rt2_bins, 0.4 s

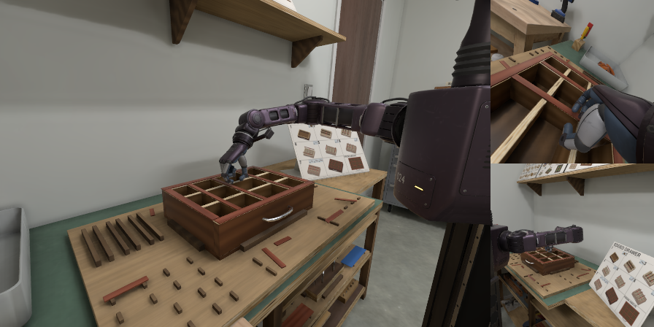R 492 -158 107, -13 12 -98, 64 76 1, 13, tips 15 21 91, 14 57 92, 5 37 62, -8 33 55, -18 33 50. Base. Camera 385 449 322, 13 -96 -25, -99 -13 0

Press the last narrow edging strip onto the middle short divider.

0 128 128 121 128 128 128 212 128 128 128 128 128 128 128 128 128 128 128 128 128 128 128 128 128 128
